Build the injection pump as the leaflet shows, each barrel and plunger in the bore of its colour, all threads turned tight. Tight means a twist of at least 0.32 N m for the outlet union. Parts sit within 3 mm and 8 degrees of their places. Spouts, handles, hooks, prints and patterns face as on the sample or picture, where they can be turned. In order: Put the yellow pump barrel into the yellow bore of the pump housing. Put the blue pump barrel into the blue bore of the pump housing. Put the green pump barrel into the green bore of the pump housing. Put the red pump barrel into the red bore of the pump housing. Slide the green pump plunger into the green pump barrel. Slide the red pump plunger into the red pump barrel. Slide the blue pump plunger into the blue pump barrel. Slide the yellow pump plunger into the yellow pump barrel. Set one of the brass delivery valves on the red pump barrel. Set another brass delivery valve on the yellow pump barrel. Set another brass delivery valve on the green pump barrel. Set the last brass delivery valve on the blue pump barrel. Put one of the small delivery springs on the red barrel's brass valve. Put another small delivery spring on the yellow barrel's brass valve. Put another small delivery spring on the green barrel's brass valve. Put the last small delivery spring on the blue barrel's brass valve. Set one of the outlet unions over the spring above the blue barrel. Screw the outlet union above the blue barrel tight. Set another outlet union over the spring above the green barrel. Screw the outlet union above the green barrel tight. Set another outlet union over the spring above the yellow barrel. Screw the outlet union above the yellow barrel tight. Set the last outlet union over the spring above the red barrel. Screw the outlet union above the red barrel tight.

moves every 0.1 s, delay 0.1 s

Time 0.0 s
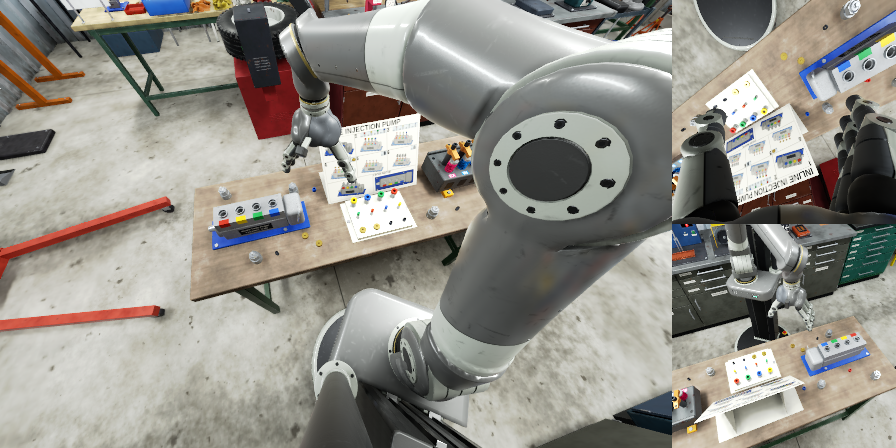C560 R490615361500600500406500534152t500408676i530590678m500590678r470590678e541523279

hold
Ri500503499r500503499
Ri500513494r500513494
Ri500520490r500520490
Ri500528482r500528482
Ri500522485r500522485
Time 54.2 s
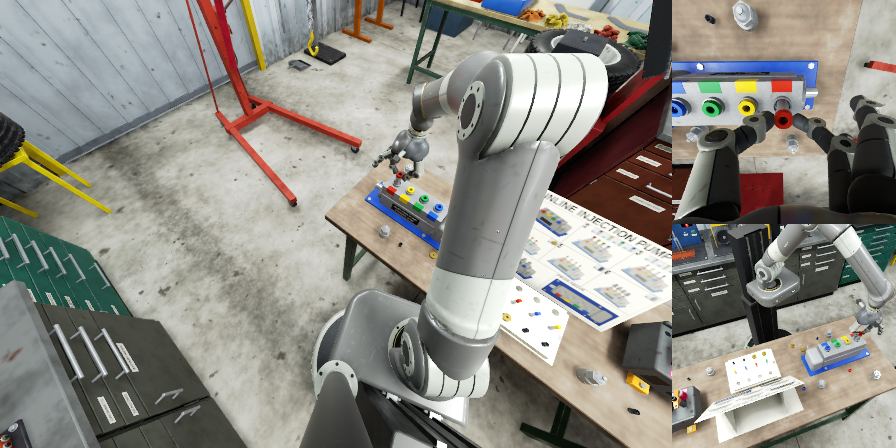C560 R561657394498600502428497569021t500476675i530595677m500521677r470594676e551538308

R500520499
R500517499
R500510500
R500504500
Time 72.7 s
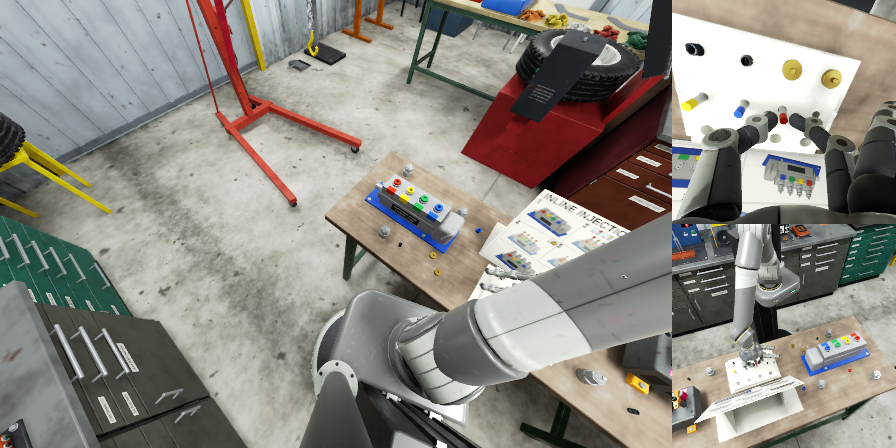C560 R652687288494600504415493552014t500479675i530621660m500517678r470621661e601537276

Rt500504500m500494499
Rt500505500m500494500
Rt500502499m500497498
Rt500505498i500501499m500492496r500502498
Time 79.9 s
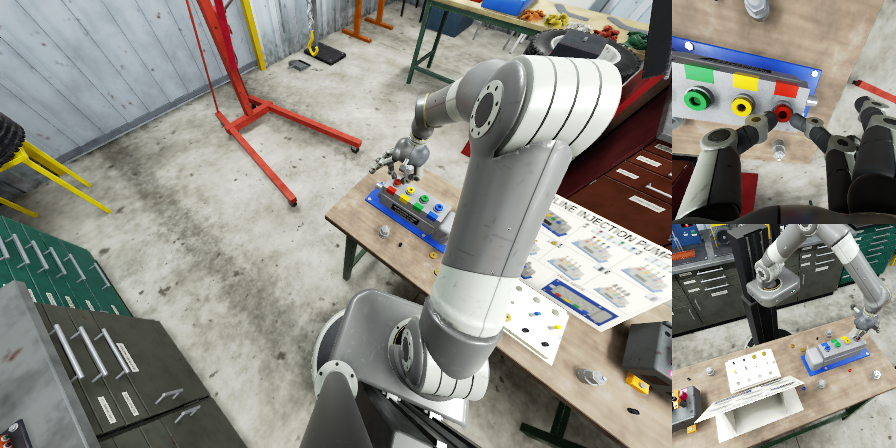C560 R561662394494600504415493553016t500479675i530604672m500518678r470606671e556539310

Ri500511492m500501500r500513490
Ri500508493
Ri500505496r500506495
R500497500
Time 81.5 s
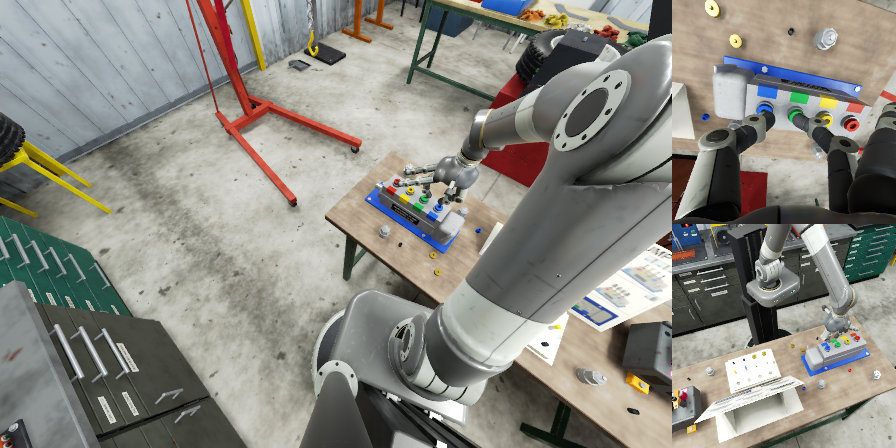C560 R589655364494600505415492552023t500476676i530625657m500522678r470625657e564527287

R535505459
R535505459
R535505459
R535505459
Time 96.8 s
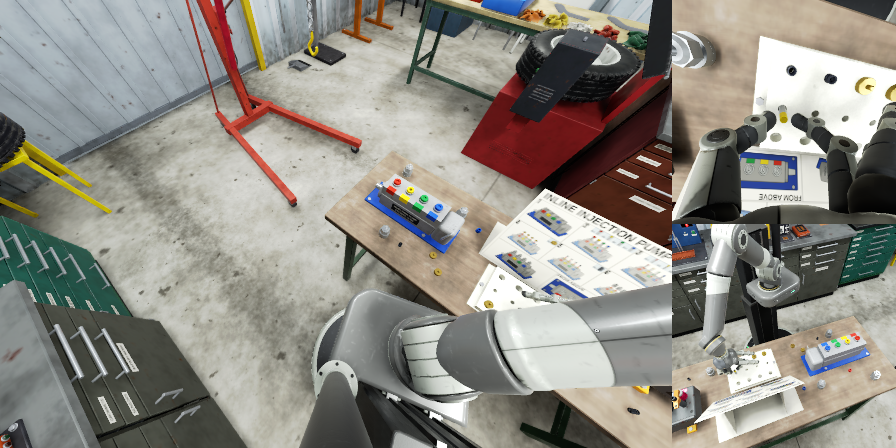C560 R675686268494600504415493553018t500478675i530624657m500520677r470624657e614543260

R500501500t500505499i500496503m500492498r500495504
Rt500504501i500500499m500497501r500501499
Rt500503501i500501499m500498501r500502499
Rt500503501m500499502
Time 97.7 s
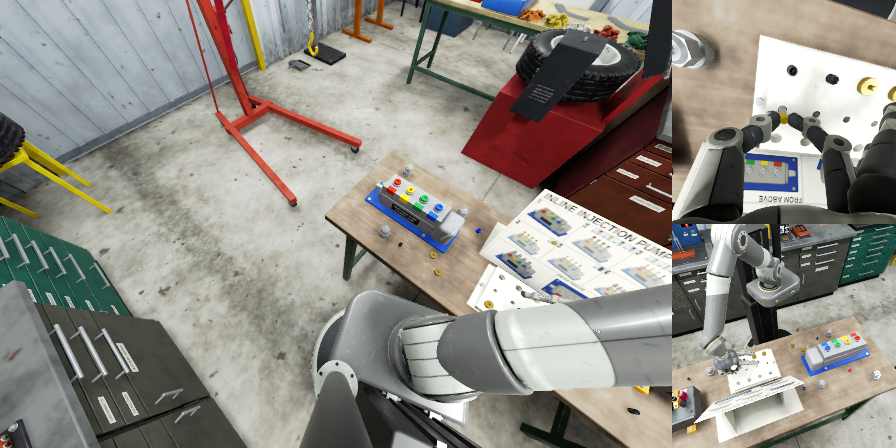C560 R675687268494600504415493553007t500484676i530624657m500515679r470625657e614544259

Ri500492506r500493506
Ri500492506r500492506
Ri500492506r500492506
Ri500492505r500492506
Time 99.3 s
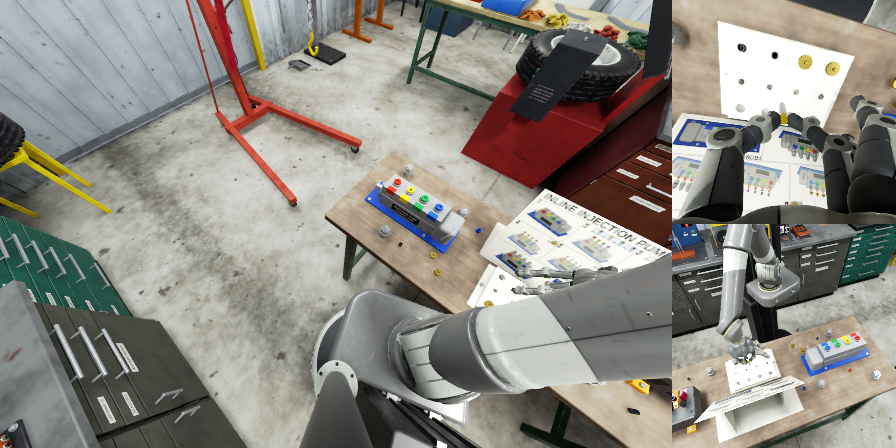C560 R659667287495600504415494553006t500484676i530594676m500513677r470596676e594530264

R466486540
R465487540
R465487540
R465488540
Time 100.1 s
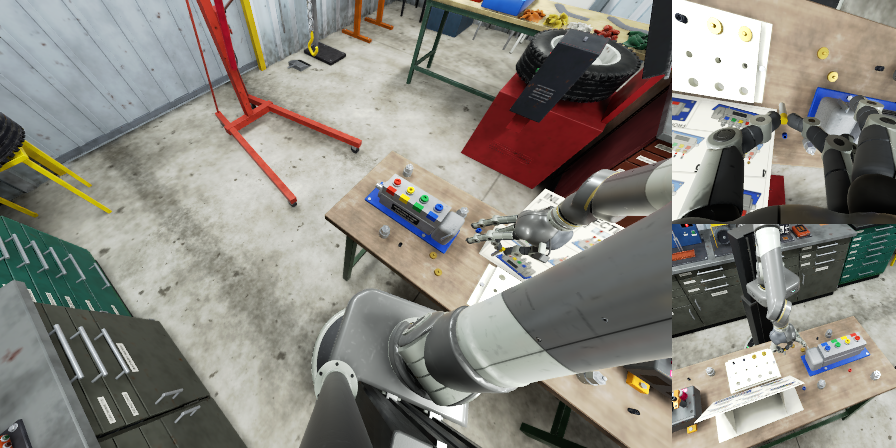C560 R628655322495600504415494553006t500484676i530594676m500513677r470596676e574523269

R465489541
R466489541
R465489540
R465489540
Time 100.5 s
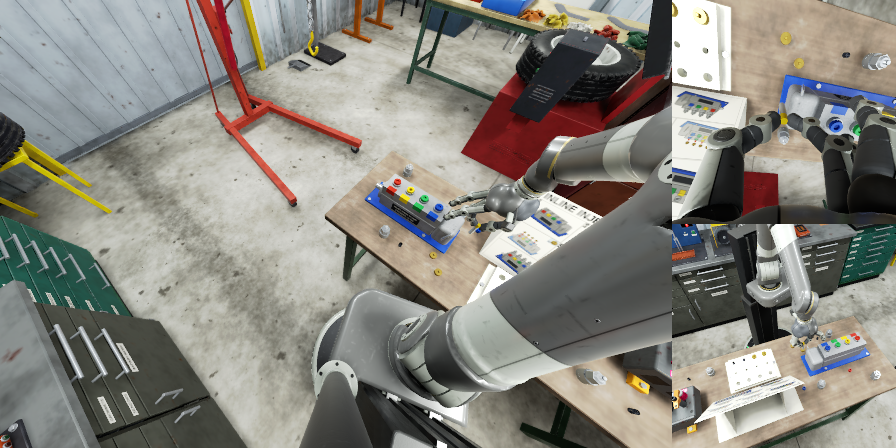C560 R612650340495600503415494553006t500484676i530594676m500513677r470596676e570523272

R464490540
R465491541
R465492541
R465492541
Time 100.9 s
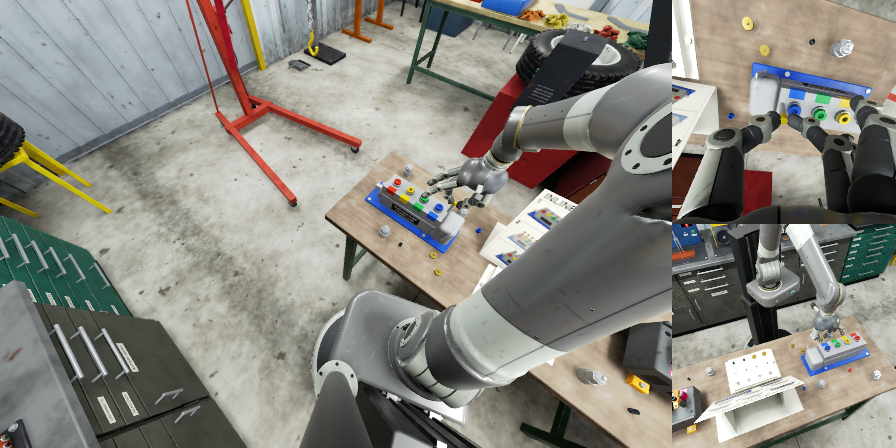C560 R596646358494600503415493553006t500484676i530594676m500513677r470596676e568524278

R464495540
R465499539
R469507535
R475513529
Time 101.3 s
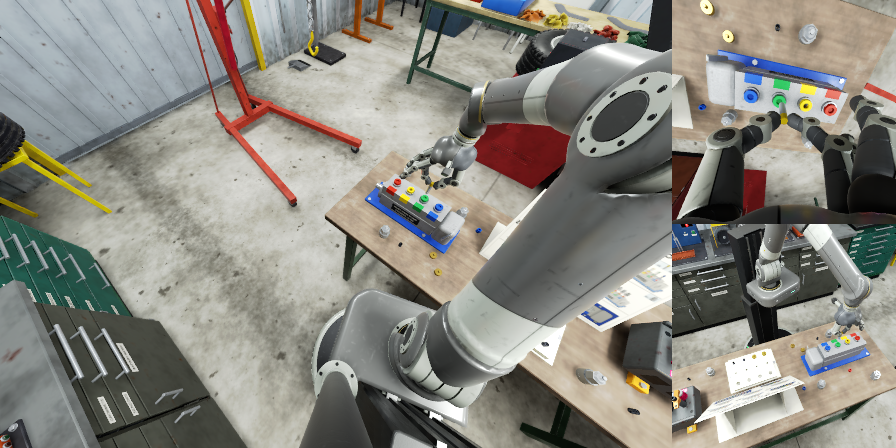C560 R580644376494600503415493553006t500484676i530594676m500513677r470596676e567528288

R485515518
R494513508
R499507501
hold
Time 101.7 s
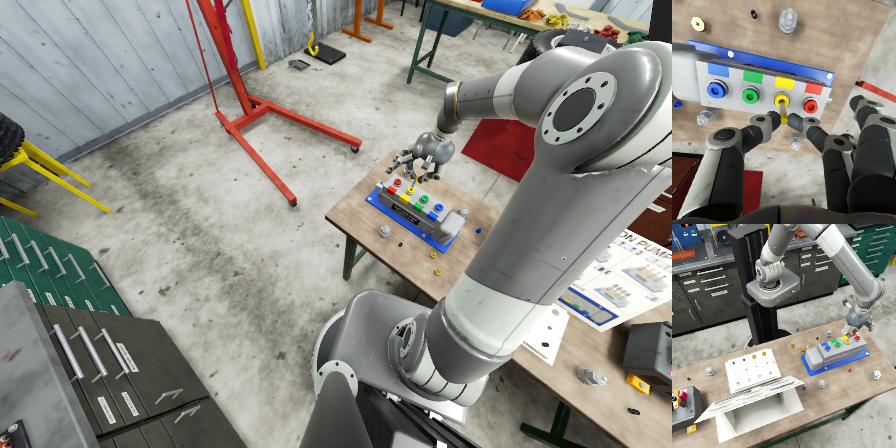C560 R572650384494600503415493553006t500484676i530594676m500513677r470596676e567532297

hold
hold
hold
hold
hold
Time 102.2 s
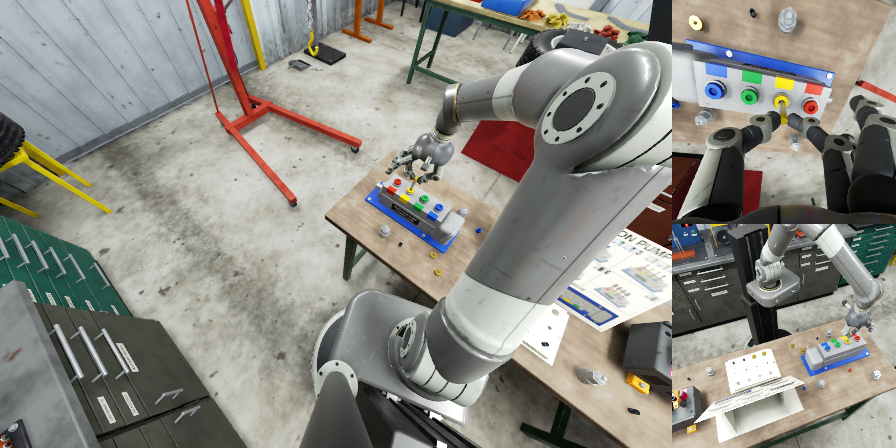C560 R572650384494600504415493553006t500484676i530594676m500513677r470596676e567532297

R501504500
R501507500
R500509500
R500510500
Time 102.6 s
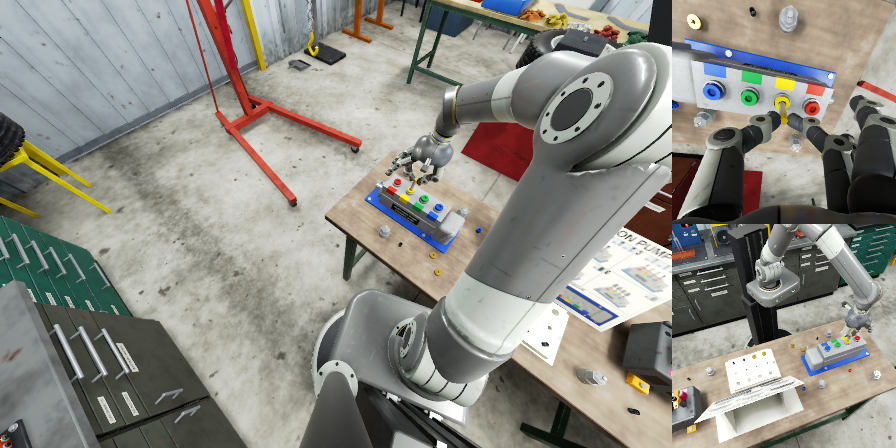C560 R573652384494600504415493553006t500484676i530594676m500513677r470596676e568532297

R500515500
R500520500
R500518500
R500513500
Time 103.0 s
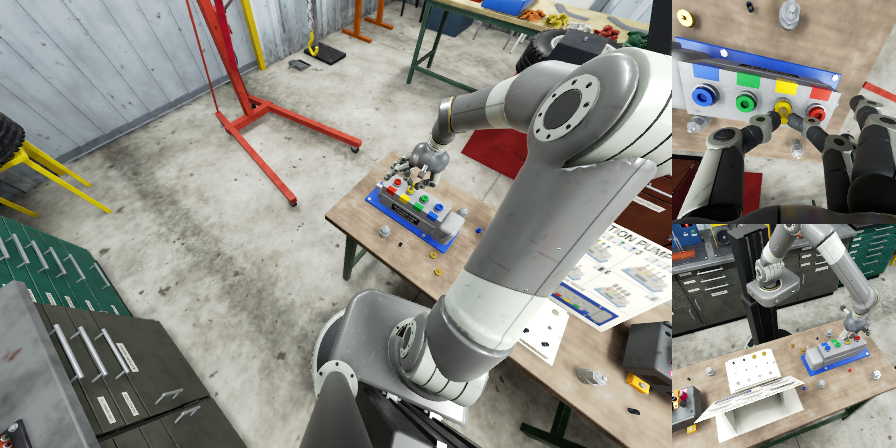C560 R573660384494600504415493553006t500484676i530594676m500513677r470596676e569534300

R500506500
hold
hold
Rt500507497m500490496r500499500
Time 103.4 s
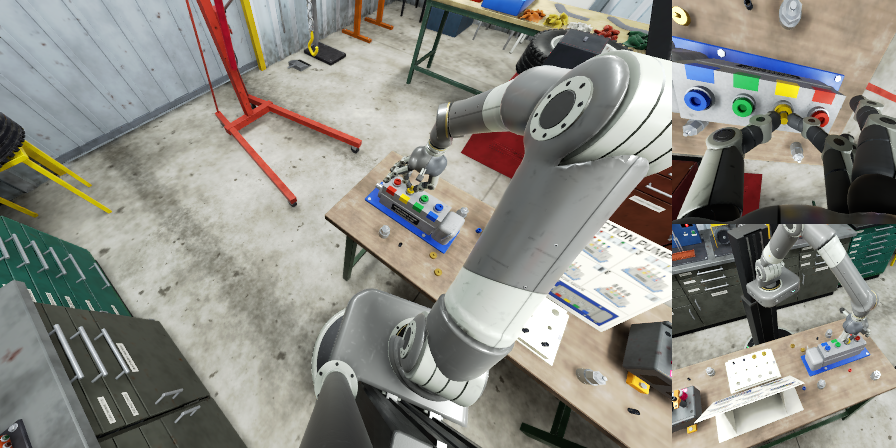C560 R573662384494600504415493553006t500484676i530594676m500513677r470596676e569536302

Rt500502499m500497499
Rt500499500m500501500r500501500
Rt500498500m500502500r500501500
Rt500497500m500503500
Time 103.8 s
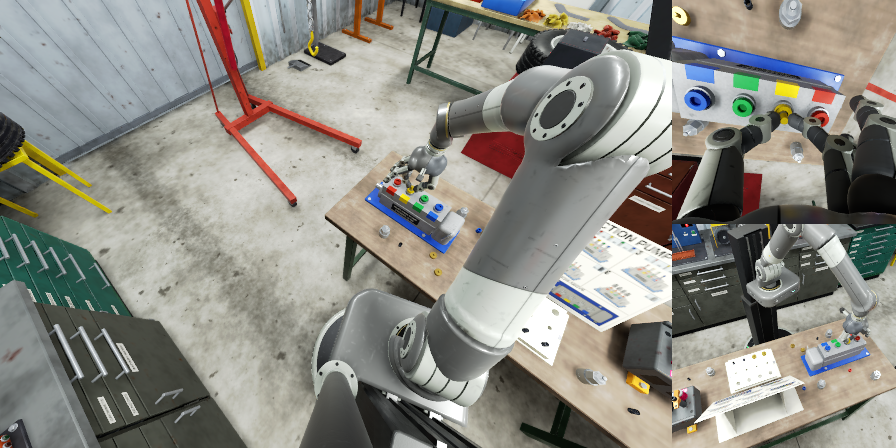C560 R573662384494600504415493553009t500483676i530594676m500515678r470596676e569536302

Rt500496500m500503500
Ri500502499r500502499
Rt500497500i500515492m500502500r500515492
Ri500517491m500502500r500517490
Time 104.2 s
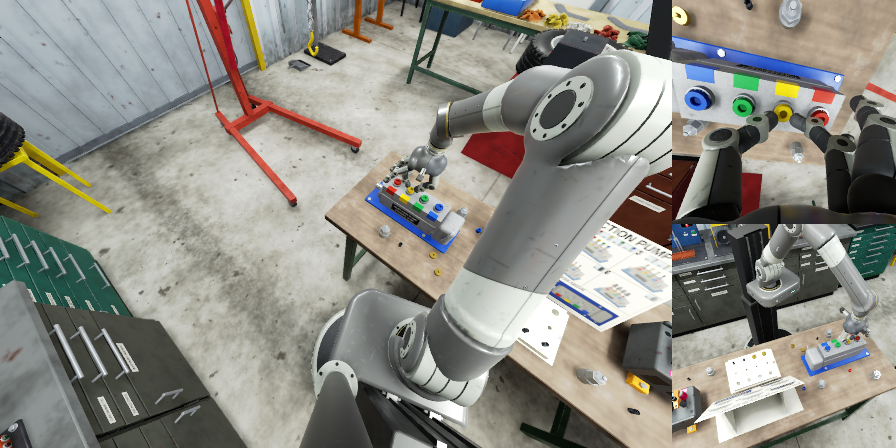C560 R573662384494600504415493553015t500479676i530595676m500518678r470597676e569536302

Ri500517490r500515490
Ri500515489r500507495
Ri500513490r500515488
Ri500510492
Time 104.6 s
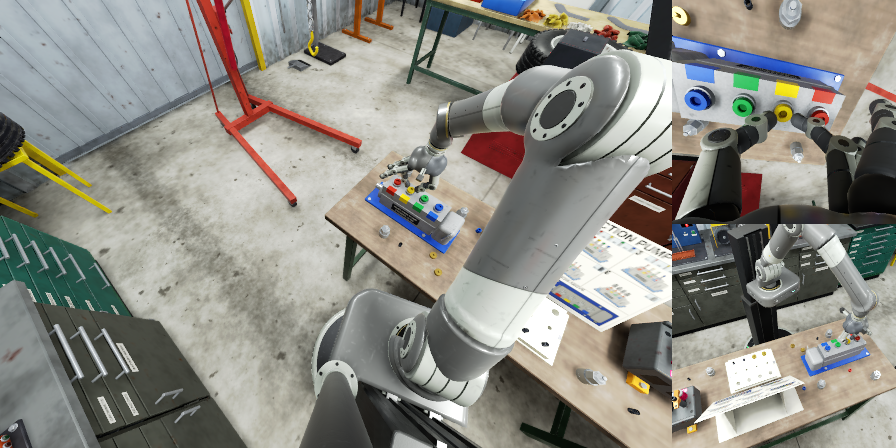C560 R573662384494600504415493553018t500478676i530616664m500520678r470611668e569536302

Rr500509492
Ri500503498r500504496
R500499500
R500494500
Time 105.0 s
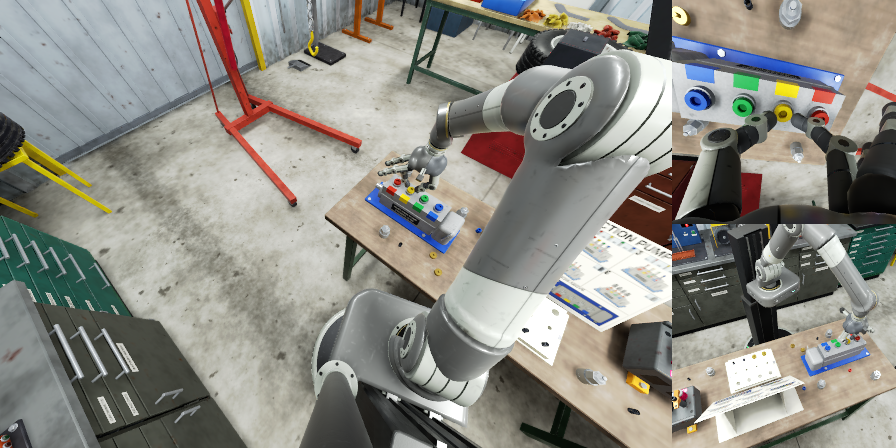C560 R573662384494600504415493553018t500478676i530625657m500520678r470623658e569536302

R500489497t500496500m500504500
R502484487501498498500t500490500m500510500
R505483476502496497500
R507490462502496497500
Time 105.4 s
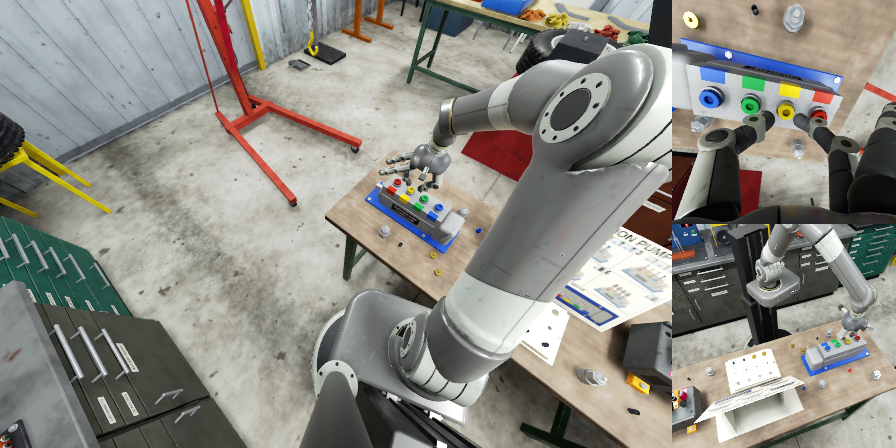C560 R573657381496600505414494550028t500473676i530624657m500525678r470625657e568533298

R509499453502496498500
R510506449501496498500
R511511449501497498500
R512515451501497498500
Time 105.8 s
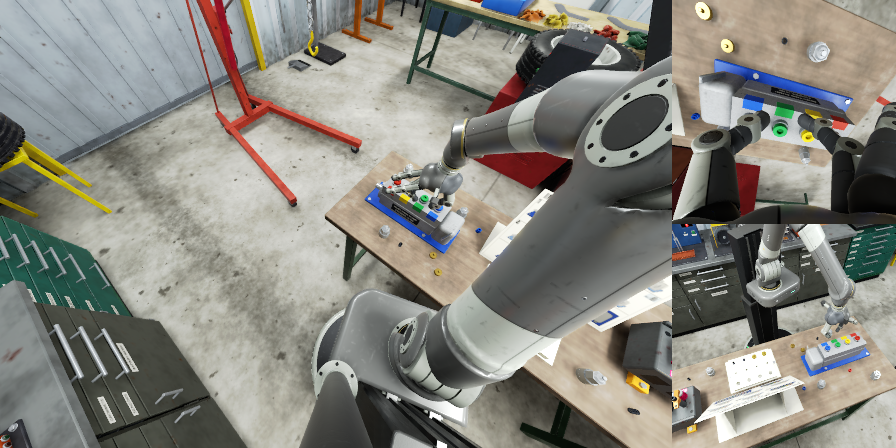C560 R578657360499600508411495545037t500469676i530624657m500530678r470625657e564525283

R513519453501497498500
R516524457501496497500
R518529462502496497500
R520536470502496497500
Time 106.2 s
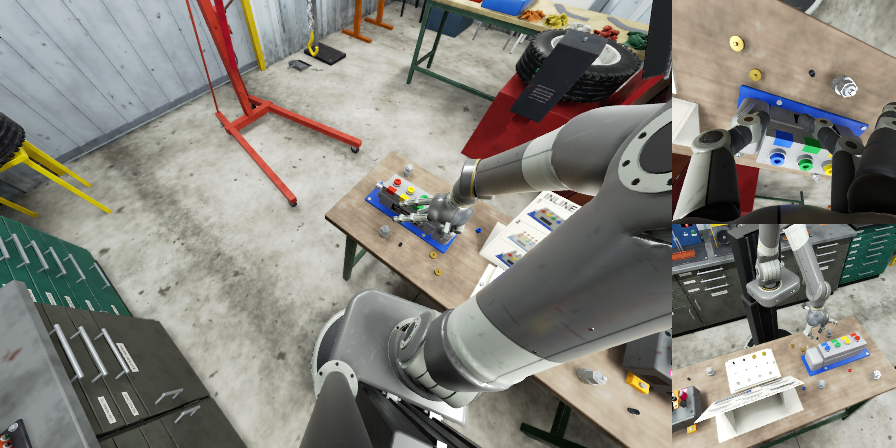C560 R584667341502599511408498540038t500468676i530624657m500530678r470625657e563522273

R522540478502497498500
R519539485501497498500
R515535489501497498500
R508526494
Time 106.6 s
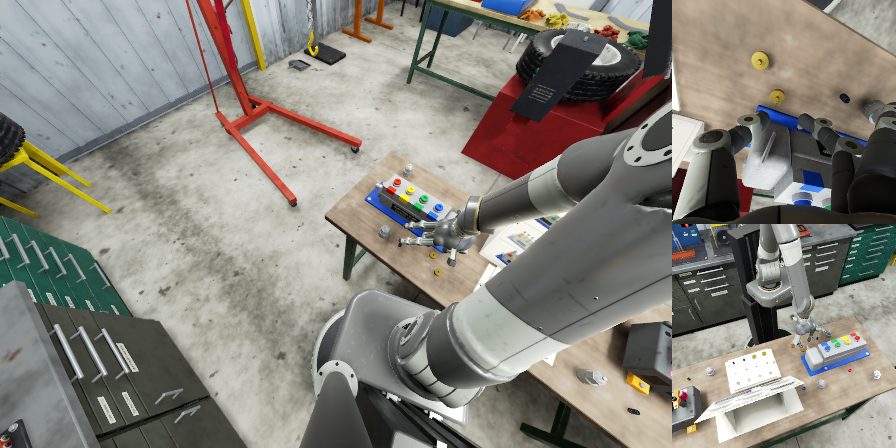C560 R593684331504599514406499535038t500468676i530624657m500530678r470625657e572526280

R503516497
R501507499500500499500
hold
hold
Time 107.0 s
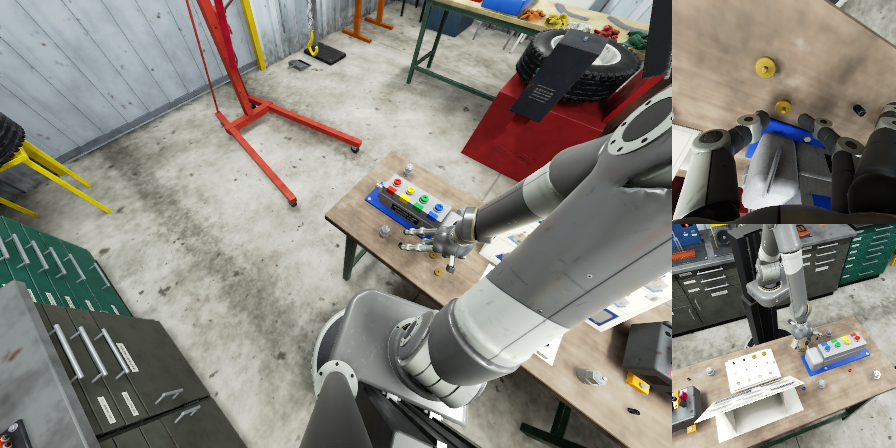C560 R595690330505599515406500534038t500468676i530624657m500530678r470625657e577530287

hold
hold
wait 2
R501503501
R501508501
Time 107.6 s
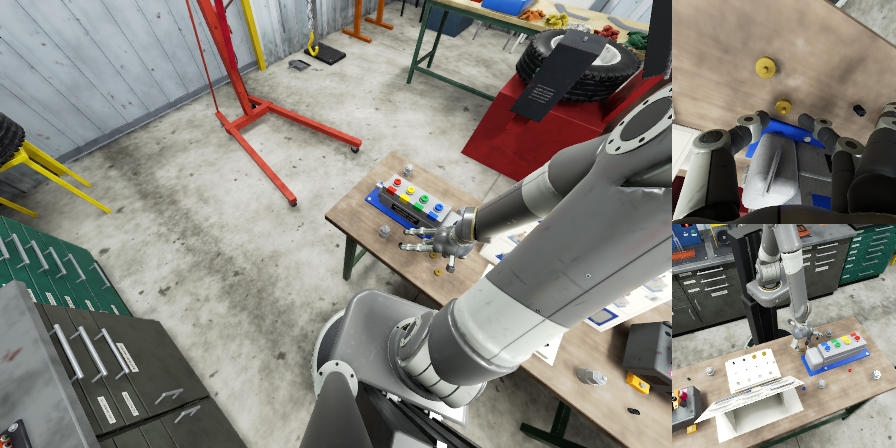C560 R595690330505599515406500534038t500468676i530624657m500530678r470625657e577530287

R500513501
R500516501t500503500m500496500
R500514500t500503499m500495499r500499501
R500510500t500503500m500497500r500500501
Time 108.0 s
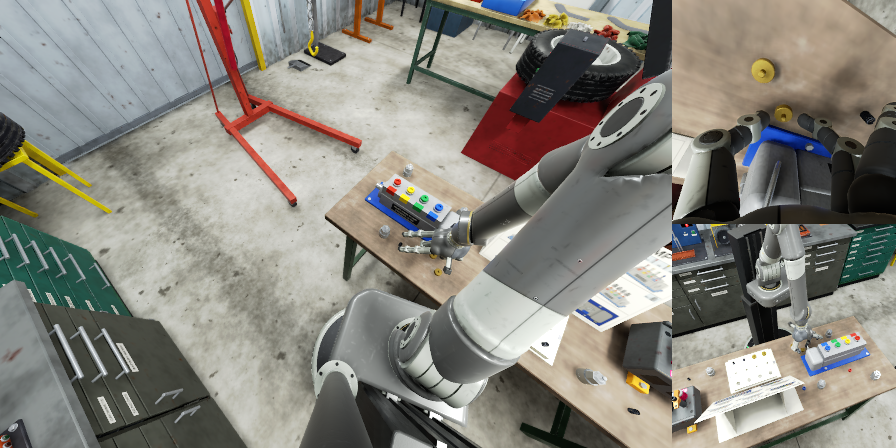C560 R595696331505599514406500534035t500469676i530624657m500528678r470625657e579533292

Rt500503499m500496499r500499501
Rt500501500m500500501r500499500
R500500500t500503500m500495499r500499501
Rt500505499i500495504m500491498r500498502
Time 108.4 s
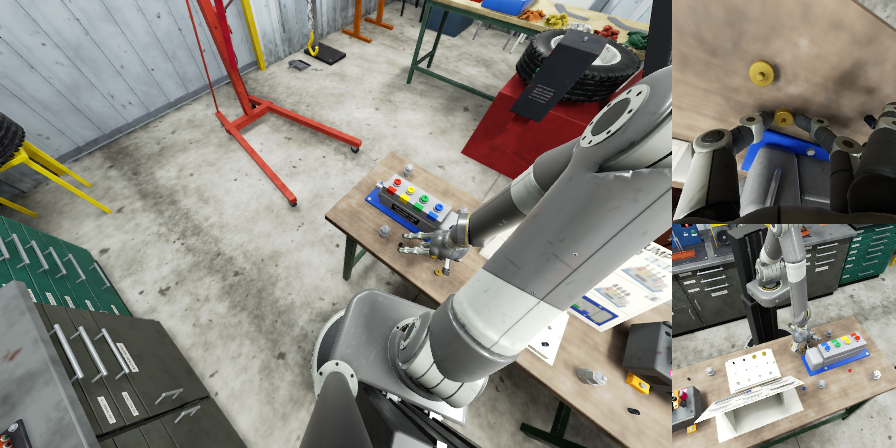C560 R595698331505599514406500534030t500472675i530624657m500525678r470621660e580535295

Rt500502500i500500499m500497500r500504496
Rt500503501m500498501
Rt500502500i500502498m500498500r500503497
Rt500505499i500497503m500491497r500499500
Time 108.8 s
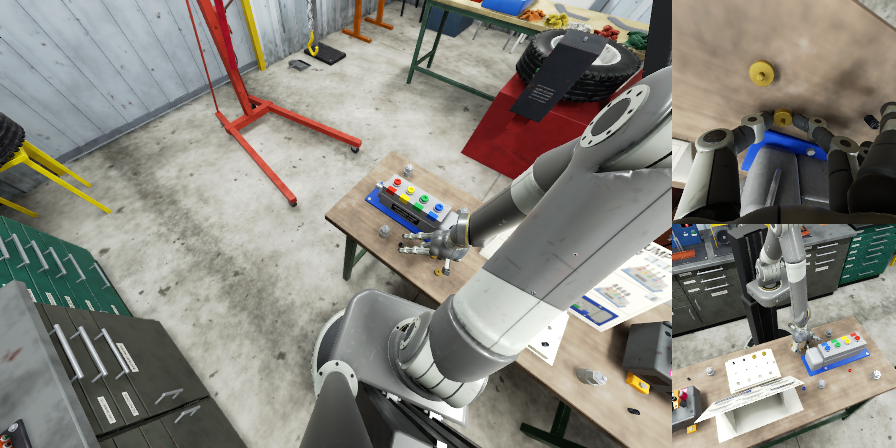C560 R595698331505599515406500534024t500474676i530623658m500522678r470621661e580535295

Rt500508497i500494505m500486495r500496503
Ri500492506m500487495r500493505
Rt500510497i500492506m500487495r500495504
Ri500492506r500497502
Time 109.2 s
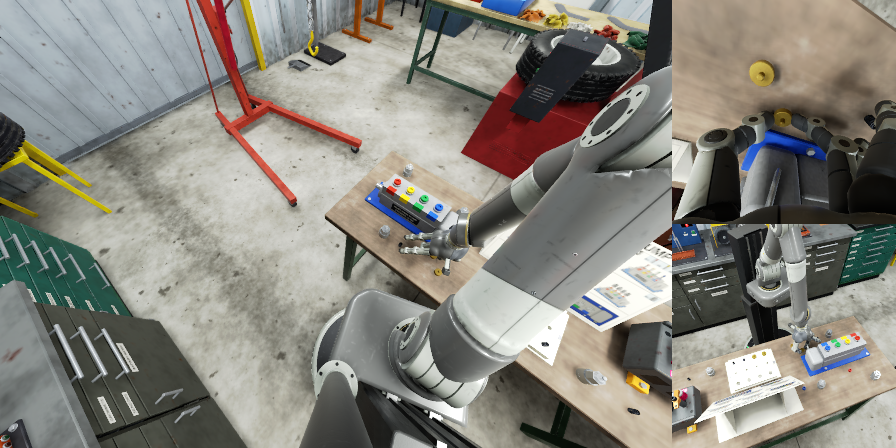C560 R595698331505599514406500534021t500475675i530617663m500519677r470611668e580535295

Ri500492505r500499500
Ri500492505r500499501
R500497500i500492505r500496502
R499492500i500492504r500494503
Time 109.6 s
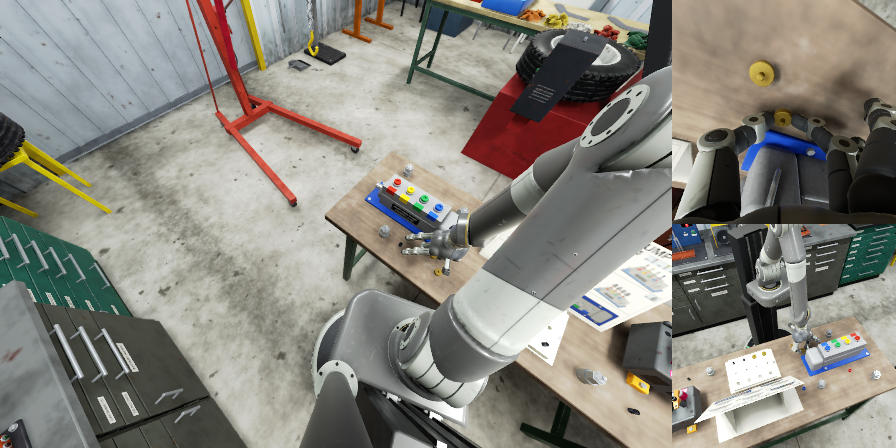C560 R595698331505599514406500534021t500475675i530608669m500519677r470609669e580535295

R494483502i500492504r500496502
R487473505i500492504r500495503
R480466510r500494503
R475462515
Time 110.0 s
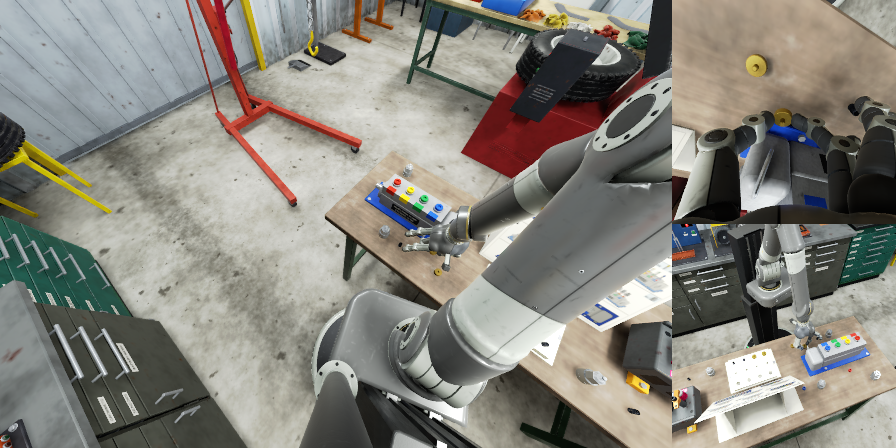C560 R591688332505599515406500534021t500475675i530598674m500519677r470603673e575530289

R475462522i500497502r500497501
R477466531r500497501
R478470538
R480473542r500497501
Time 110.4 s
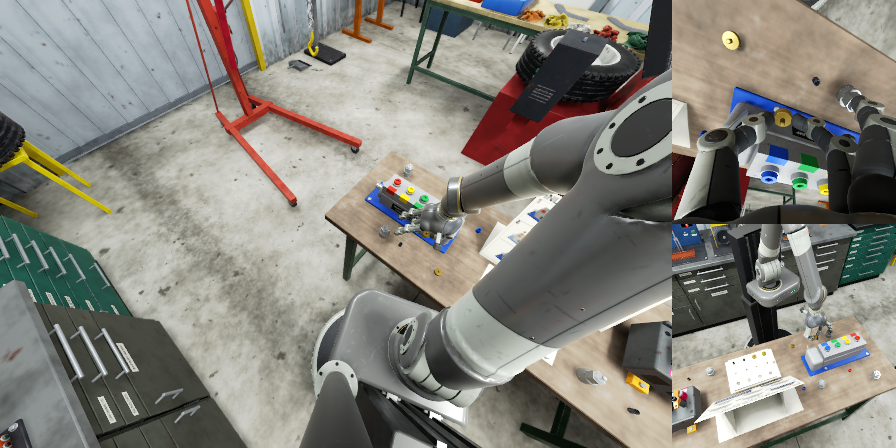C560 R580672344506599515406500534021t500475675i530595676m500519677r470597675e563523279

R482475543
R483476544
R484478546
R484480547
